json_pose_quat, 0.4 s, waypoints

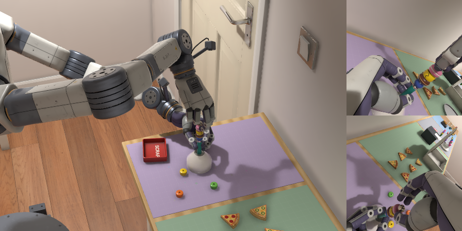R 601 -269 966, 0 0 -100, 25 -97 0, 19, tips 15 30 124, 24 64 126, 6 64 125, -10 40 66, -21 39 59. L 602 -263 876, -20 -96 -21, -98 20 -1, 6, tips 15 -35 125, 24 -56 126, 6 -57 125, -10 -43 56, -22 -42 51. Camera 179 -1392 1973, 23 74 -63, 95 -30 -1
{"right": {"position": [0.601, -0.269, 0.966], "rotation": [0.000, -0.992, -0.125, -0.001], "gripper": 0.019, "thumb": [0.015, 0.030, 0.124], "index": [0.024, 0.064, 0.126], "middle": [0.006, 0.064, 0.125], "ring": [-0.010, 0.040, 0.066], "little": [-0.021, 0.039, 0.059]}, "left": {"position": [0.602, -0.263, 0.876], "rotation": [0.487, 0.490, -0.603, 0.400], "gripper": 0.006, "thumb": [0.015, -0.035, 0.125], "index": [0.024, -0.056, 0.126], "middle": [0.006, -0.057, 0.125], "ring": [-0.010, -0.043, 0.056], "little": [-0.022, -0.042, 0.051]}}

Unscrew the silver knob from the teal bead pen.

{"right": {"position": [0.599, -0.271, 0.966], "rotation": [-0.001, -0.966, -0.260, -0.001], "gripper": 0.010, "thumb": [0.015, 0.031, 0.124], "index": [0.024, 0.055, 0.126], "middle": [0.006, 0.057, 0.125]}, "left": {"gripper": 0.000, "thumb": [0.016, -0.053, 0.119], "index": [0.022, -0.045, 0.121], "middle": [0.005, -0.049, 0.122], "ring": [-0.011, -0.043, 0.056]}}
